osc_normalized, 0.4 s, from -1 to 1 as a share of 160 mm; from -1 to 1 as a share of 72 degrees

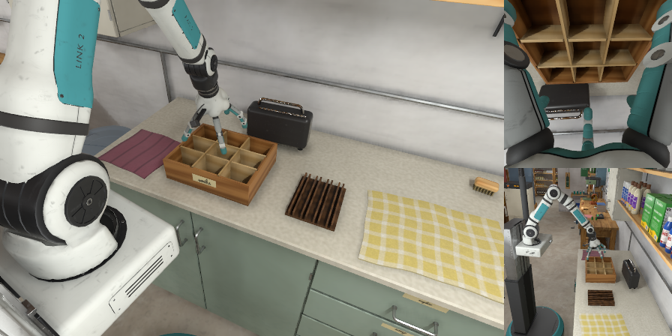R 607 147 211, 35 9 -93, 66 68 31, 158, tips 0 -119 127, 112 -37 129, 50 68 147, -34 48 147, -80 -26 146. Base. Camera -35 -370 717, 66 39 -64, 53 -85 2

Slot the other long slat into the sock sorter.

[-0.070, -0.015, 0.226, 0.030, -0.102, 0.000, -1.00, 0.000, 0.000, 0.000, 0.000, 0.000, 0.000, 0.000, 0.000, 0.000, 0.000, 0.000, 0.000, 0.000, 0.000, 0.000, 0.000, 0.000, 0.000]
